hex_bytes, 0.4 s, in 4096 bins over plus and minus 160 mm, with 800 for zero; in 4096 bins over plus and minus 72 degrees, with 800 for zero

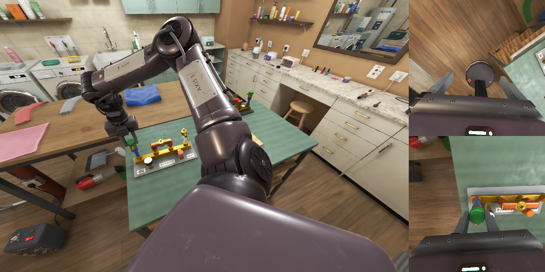R -333 451 429, -1 100 0, 90 1 43, 35. L -424 280 -39, 0 100 0, 34 0 94, 110. Base. Head -70 44. Camera 614, 0 69 72, 100 0 0

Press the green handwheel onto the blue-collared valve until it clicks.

7FB80482C8008008007E7800800800800800800000800800800800800
